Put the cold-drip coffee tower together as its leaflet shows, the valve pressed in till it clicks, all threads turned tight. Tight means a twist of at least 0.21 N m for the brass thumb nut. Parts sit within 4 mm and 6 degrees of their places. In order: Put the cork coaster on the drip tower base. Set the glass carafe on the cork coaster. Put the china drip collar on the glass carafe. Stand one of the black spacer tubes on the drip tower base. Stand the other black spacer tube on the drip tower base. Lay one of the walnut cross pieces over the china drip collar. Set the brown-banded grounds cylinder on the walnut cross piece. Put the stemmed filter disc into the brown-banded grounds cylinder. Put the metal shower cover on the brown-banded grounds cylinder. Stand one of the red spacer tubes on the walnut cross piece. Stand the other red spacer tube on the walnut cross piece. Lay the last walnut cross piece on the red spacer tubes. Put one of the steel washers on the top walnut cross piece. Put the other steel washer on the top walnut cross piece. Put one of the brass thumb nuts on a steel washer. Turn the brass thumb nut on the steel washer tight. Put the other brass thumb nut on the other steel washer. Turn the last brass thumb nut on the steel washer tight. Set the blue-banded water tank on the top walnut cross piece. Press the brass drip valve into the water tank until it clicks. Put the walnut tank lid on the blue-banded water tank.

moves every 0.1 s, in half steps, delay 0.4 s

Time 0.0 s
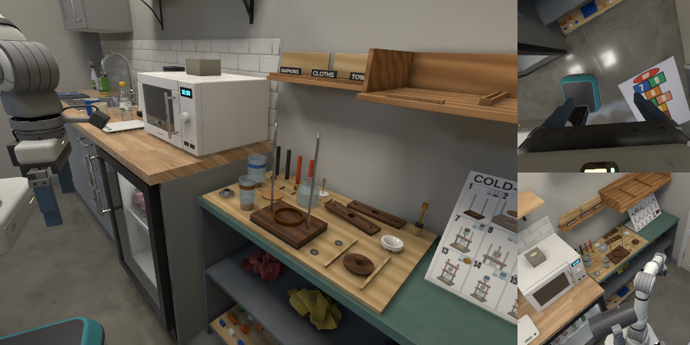C523 R412561358500600500538500408110e337457391

hold
B501500497
B502500489
B505500476
B507500460
R500500498 B510499445
R500500498 B512499430
R498500498 B514498417
B516498407
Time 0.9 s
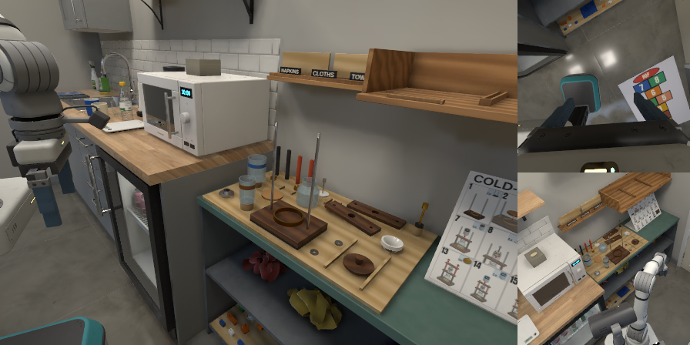C523 R412561357500600500537500407110e337457391

B517498397
R498498500 B518496388
R502502496 B518496383
R498500498500502500500 B517496380
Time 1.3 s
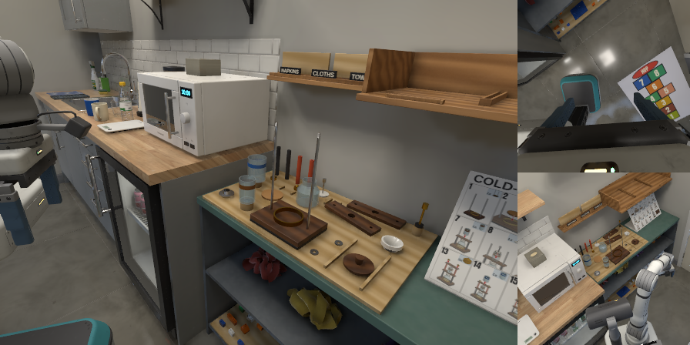C523 R410561344500600500525500403110e340457387

B518493386
R502502496 B519490396
B515494408
B515492415
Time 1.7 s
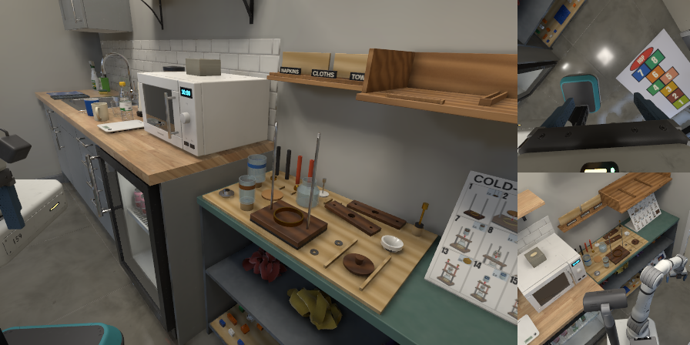C523 R403561324500600500504500400110e344457381

R500498502 B516487433
B511491447
B508491456
R499494506498498500500 B506488471
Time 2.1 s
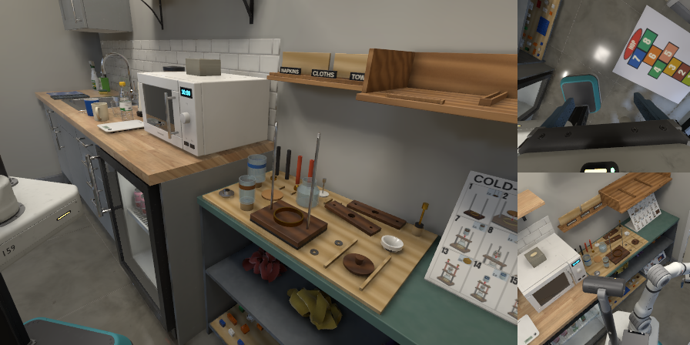C523 R383560301500600500473500404110e345457370

B502488481
R502500502 B500488490
R499496508 B502488495
B508487499
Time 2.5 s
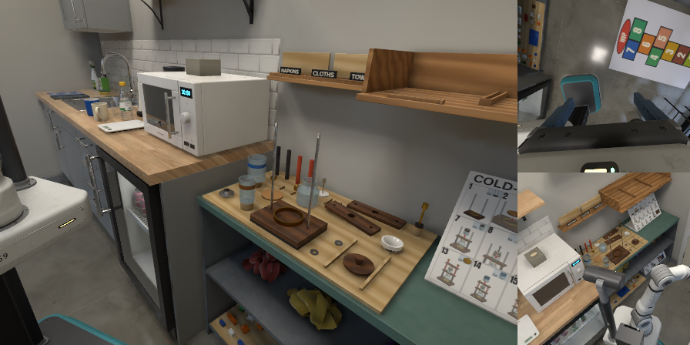C523 R375560291500600500461500408110e345457367

B515488502
B522489509
B528489514
B534490517
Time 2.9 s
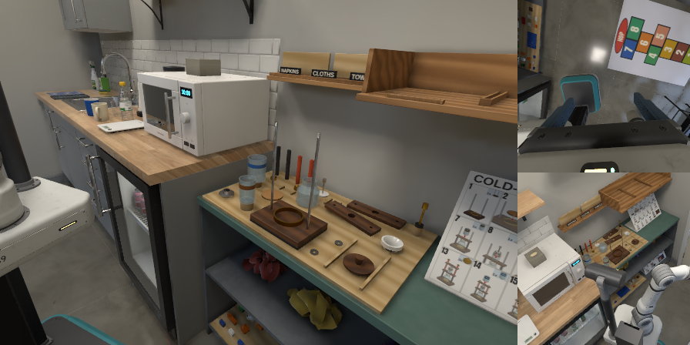C523 R373561288500600500458500409110e346457365

B539491518
B544491518
B548492518
B551493519
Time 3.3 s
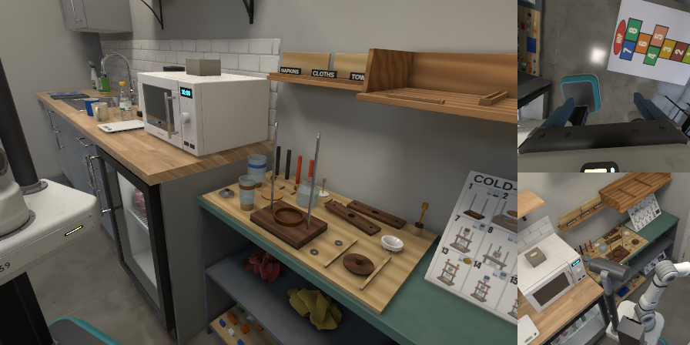C523 R380561282500600500456500410110e357457359

B553494519
B555494519
B556495519
B555496519
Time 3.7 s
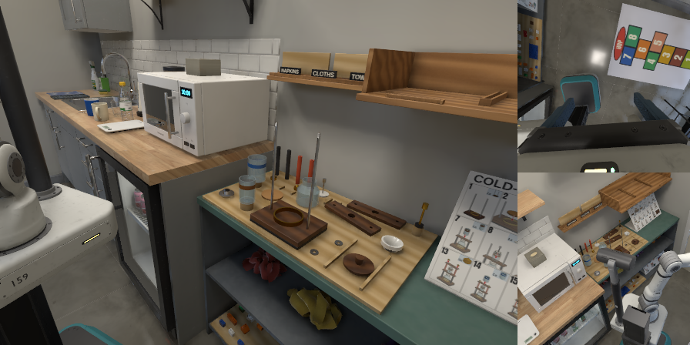C523 R397561273500600500455500410110e375457350

B554497519
B551497519
B548498519
B545499519
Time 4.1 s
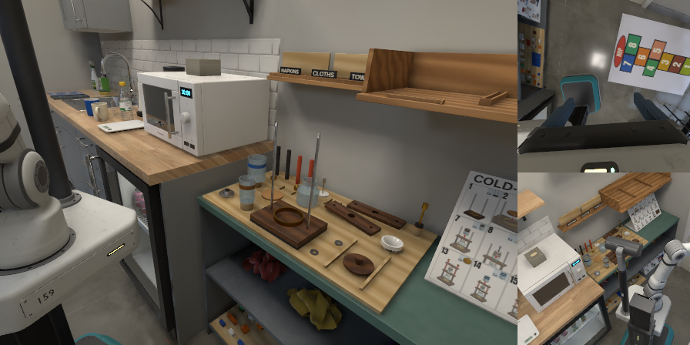C523 R418561263500600500455500410110e395457340

B541499519
B535499519
B528500519
B522500519
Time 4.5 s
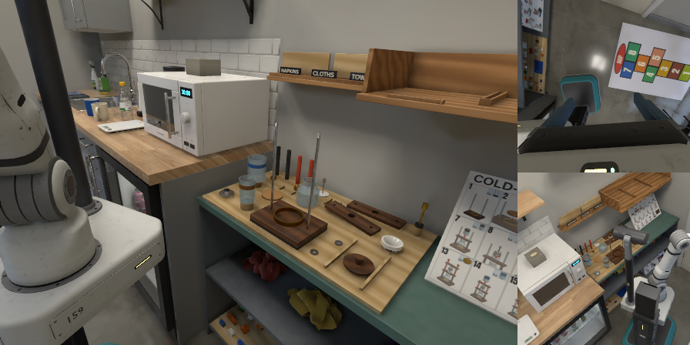C523 R434561255500600500455500410110e409457333

B516500518
B509501516
B504501515
B503502518
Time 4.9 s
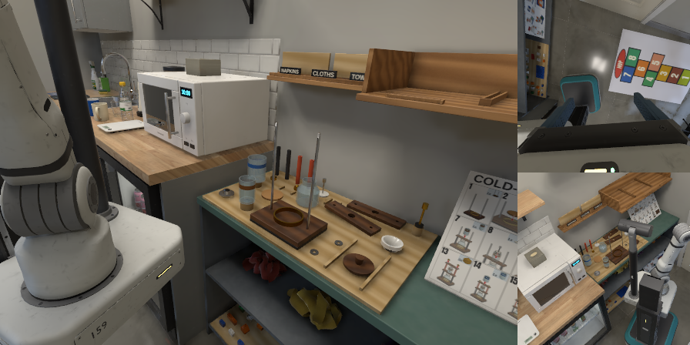C523 R448561249500600500456500410110e422457326

B505502527
B509502539
R502500500 B512502553
B515503566
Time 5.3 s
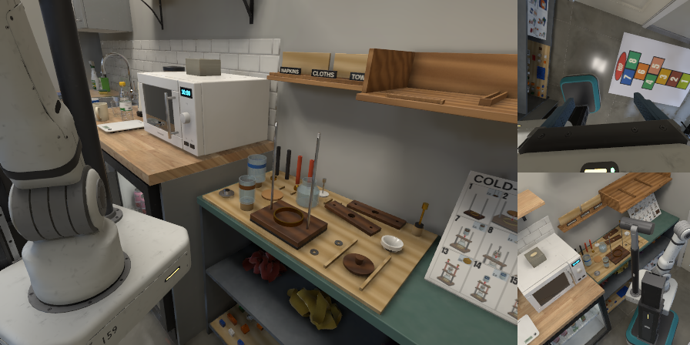C523 R454561247500600500458500409110e427457325

B518503579
B521504591
R504500502 B523505601
B524505610
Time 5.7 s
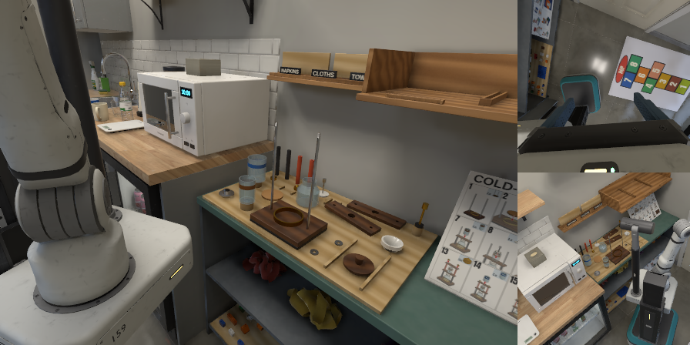C523 R463561249500600500463500407110e432457325

B525506616
R500500500500498500500 B526508616
R502500502 B525508614
B526509611
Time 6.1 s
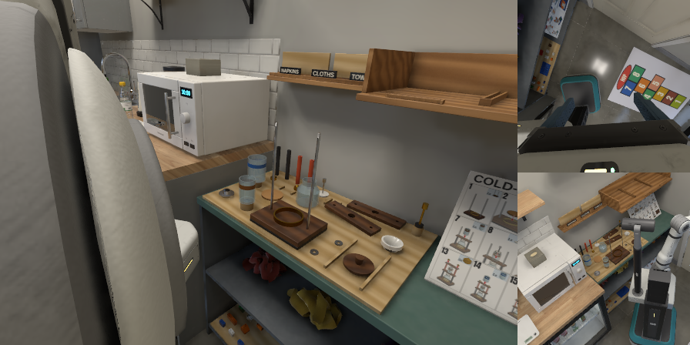C523 R488561258500600500479500402110e444457327

B527512603
B524511595
B520509586
B521515566
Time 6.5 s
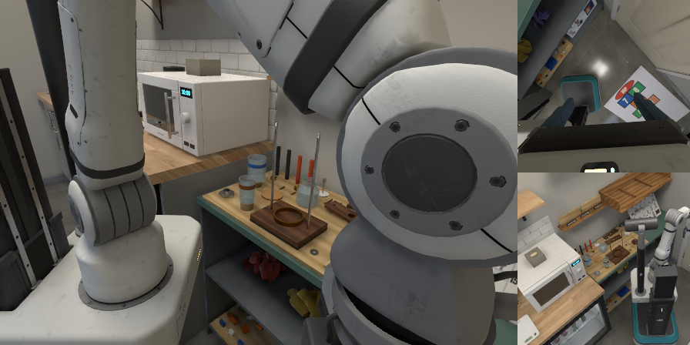C523 R523561281500600500508500400110e464457337

B517515556
R498500496500502500500 B511513547
B509517532
B506518518
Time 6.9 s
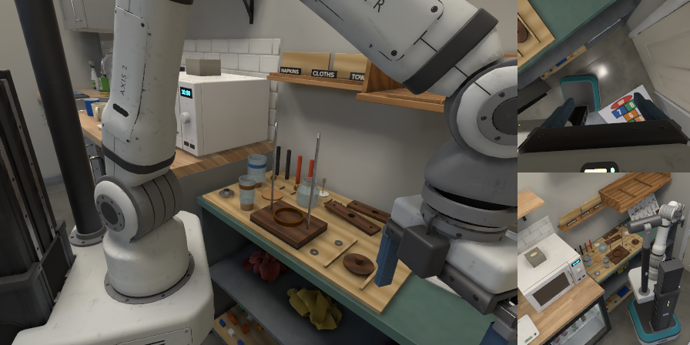C523 R546561305500600500531500405110e474457344

B502517512
R497500492
hold
hold
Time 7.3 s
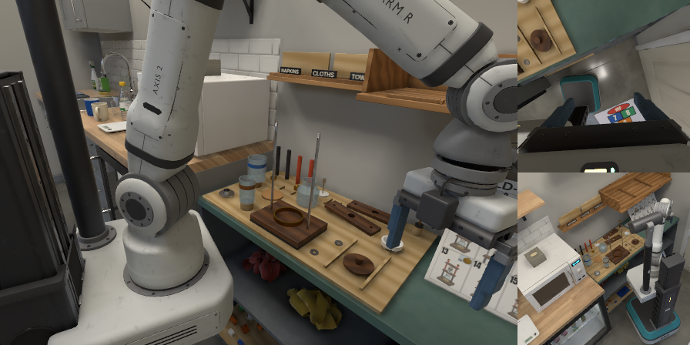C523 R559561324500600500544500410110e482457352

hold
hold
hold
hold
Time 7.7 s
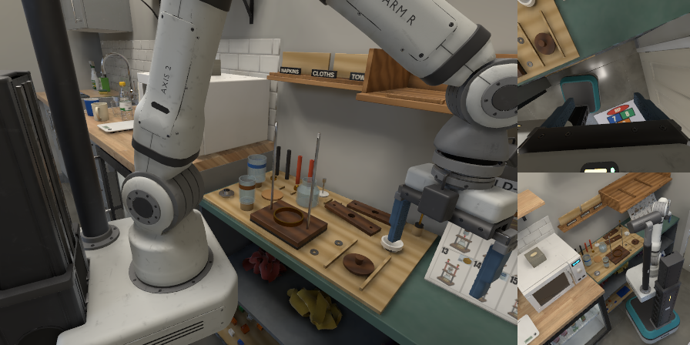C523 R561561327500600500545500411110e484457353

R489506525 B500500500
R477512554
R464516582500496500500
R451516589500490500500
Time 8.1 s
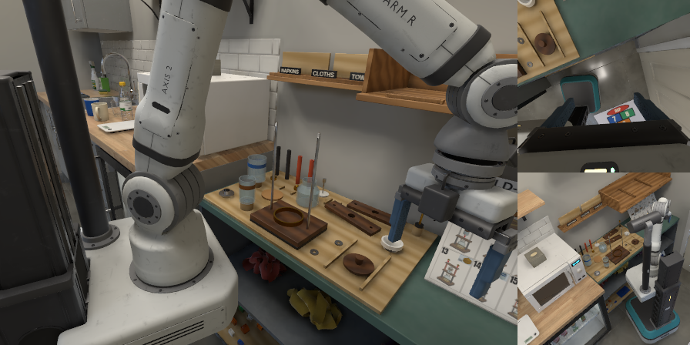C523 R561561326500600500545500411110e484457353

R441512592500482500500
R442514598500478500500
R440514595502474500500
R436512593502472500500
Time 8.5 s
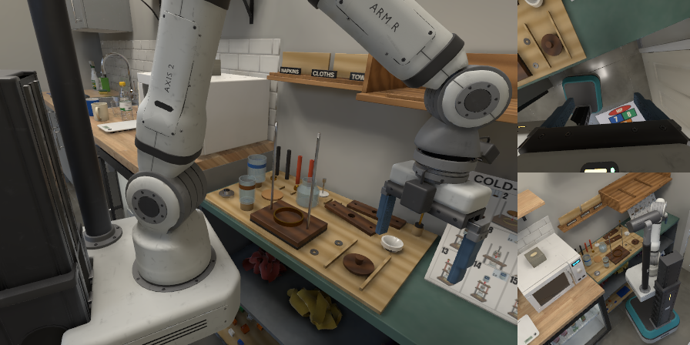C523 R558563336500600500546500411110e480456357

R439510591502470500500
R438512593502470500500
R436512593502468500500
R436512595502466500500
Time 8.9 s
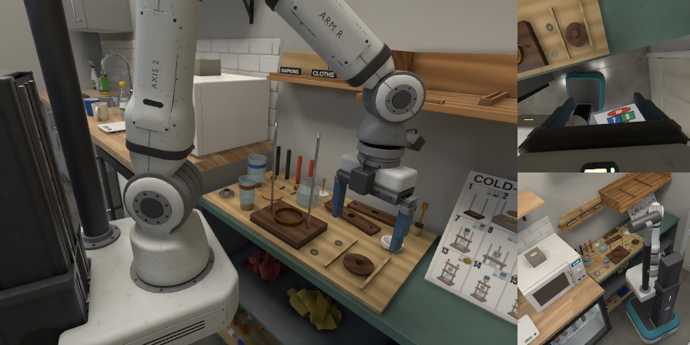C523 R543566357500600500560499420110e466453362

R438512595502466502500
R440512595502466502500
R440512595502466502500
R440512595502466500500
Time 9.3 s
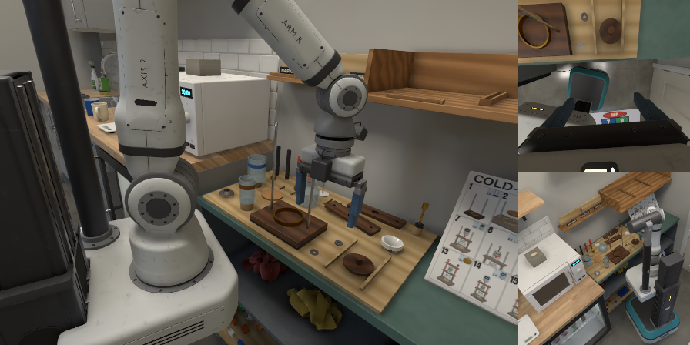C523 R532568373501600500573499432110e458453362

R445514592502468500500
R451514589502470500500
R461512576502476502500
R468508561502480502500
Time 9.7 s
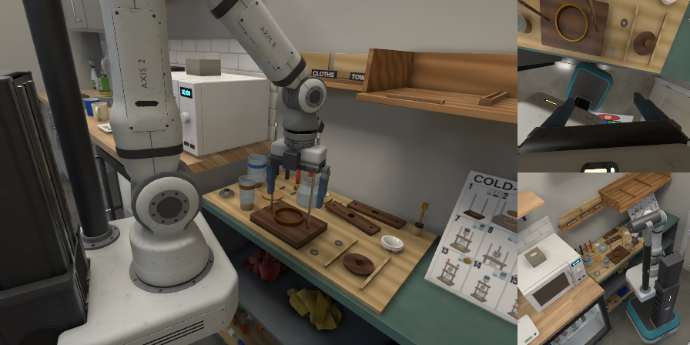C523 R519571391500600500587500451110e454453361

R482506534
R494502515
R500500502
hold
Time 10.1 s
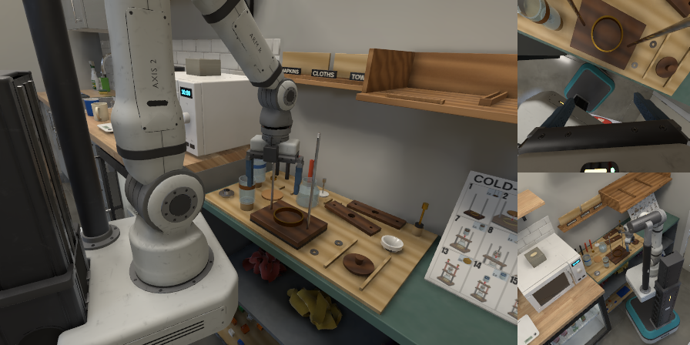C523 R508574409500600499596500471110e457453362

hold
hold
hold
R487506525
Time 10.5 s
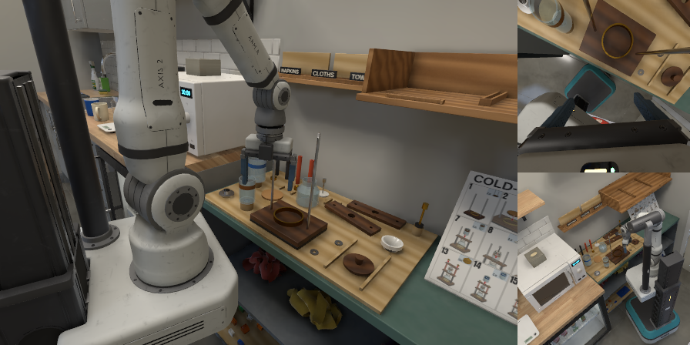C523 R506574412500600500597500474110e458453363

R474512551500500500496
R461518576
R457520587500500500494
R456522595500498500500
R459526602500496502497
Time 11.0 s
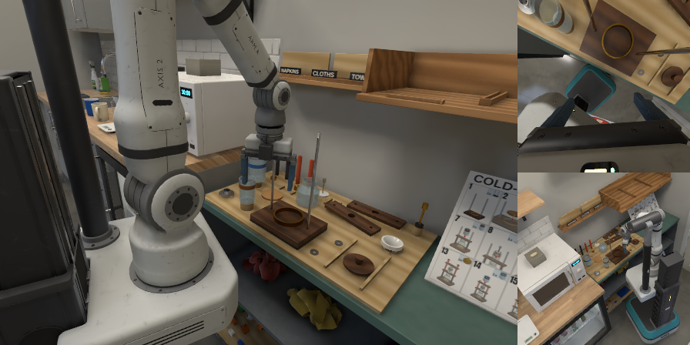C523 R506575414500600500597500474110e458453363

R465528603500494502500
R471528603502494502500
R481530605502492500500
R491534606502488500500
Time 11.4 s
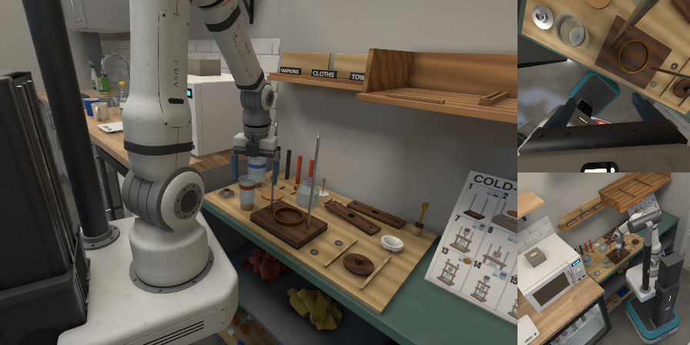C523 R497579430500600499597500474104e464454373

R510538604502486500500
R524542598502486500497
R546544588502486500497
R561548578502486500497
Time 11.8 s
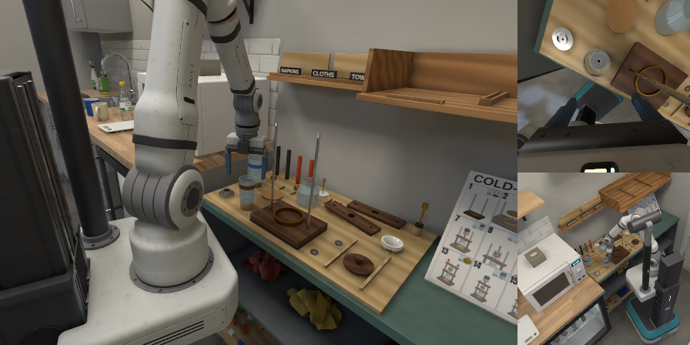C523 R491585453500600499598500480101e469459396

R572550567502488500500
R578554558502490500500
R575556549
R567558542
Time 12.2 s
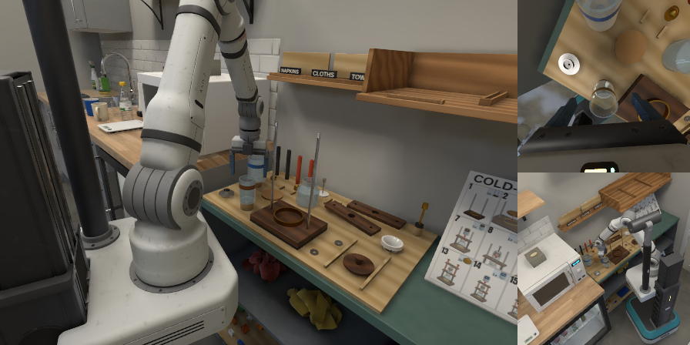C523 R495593469500600499599500488101e473466409

R548554532
R532548520
R515530510
hold
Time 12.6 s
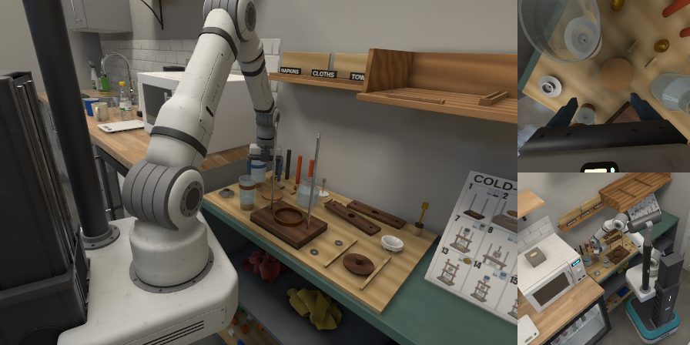C523 R509603482499600500600501495098e483477422

hold
hold
hold
hold
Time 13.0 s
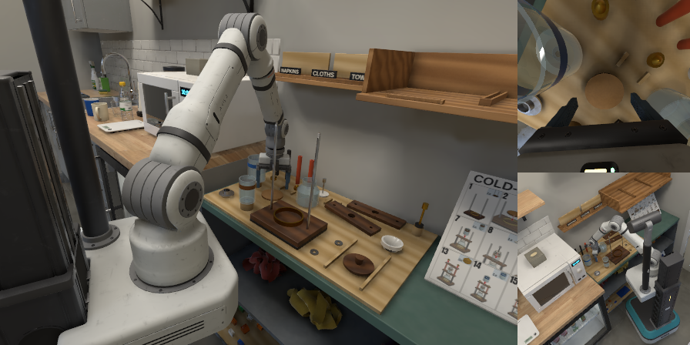C523 R516613487499600500600501495098e489486429

hold
R500518500
R502534500
R502540500
R500530500
R498518498
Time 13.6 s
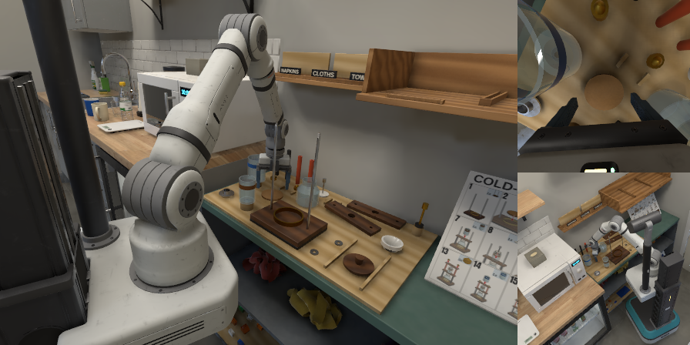C523 R516613487499600500600501495098e489486429

hold
hold
R500498500500500500474
hold
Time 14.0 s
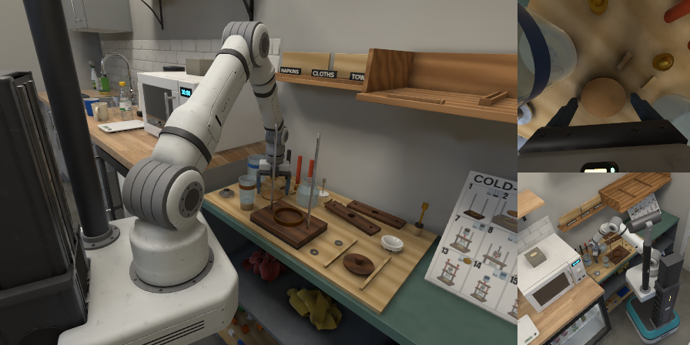C523 R516620487499600500600501495098e491490433

hold
hold
hold
hold
hold
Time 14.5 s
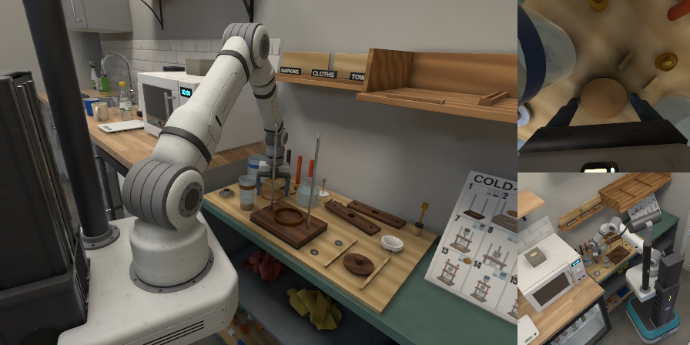C523 R516620487499600500600501495094e491490433

hold
R496480500
R492456497
R481428492502500500500
R472412484504500500500
R464402482
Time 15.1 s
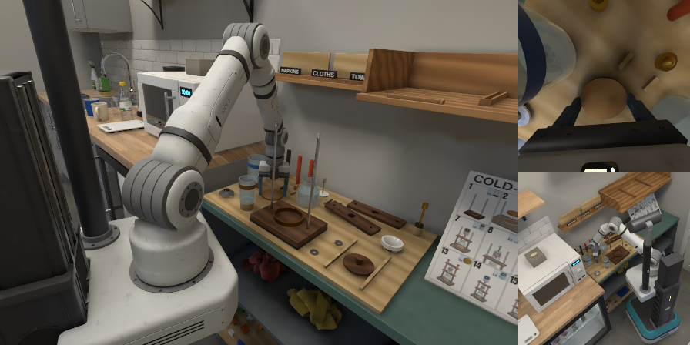C523 R516620487499600500600501495083e491490433

R458398479504500500500
R453404470506502499500
R449412458510504499500
R445432439514508500500
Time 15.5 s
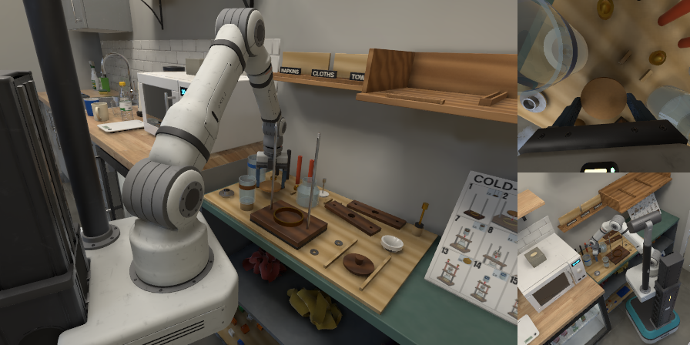C523 R513608485499600502600501495083e486482426

R443454425518512500500
R446478413518512498500
R453494404514510498500
R474510398
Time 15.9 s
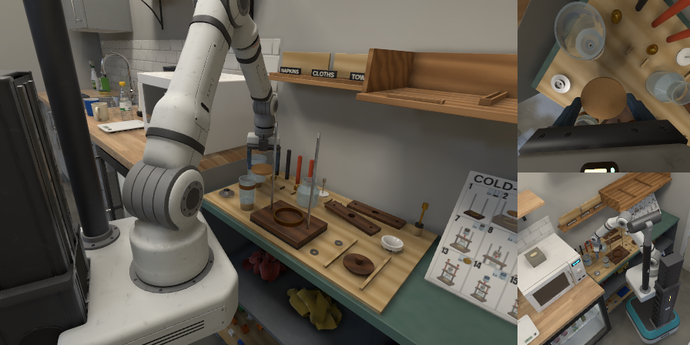C523 R503587478500600508600500493083e475465406

R499520395500498500500
R530524399492488501500
R556526406486478502500
R576530421482472502500
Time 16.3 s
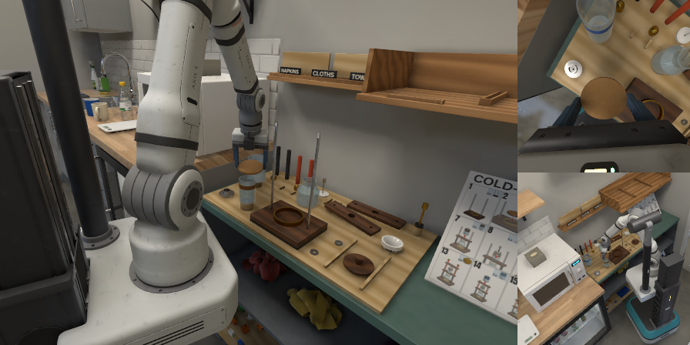C523 R494583462502598519599500486083e469458391

R584540436484472500500
R583558464490482499500
R578572489
R576570507492508499500
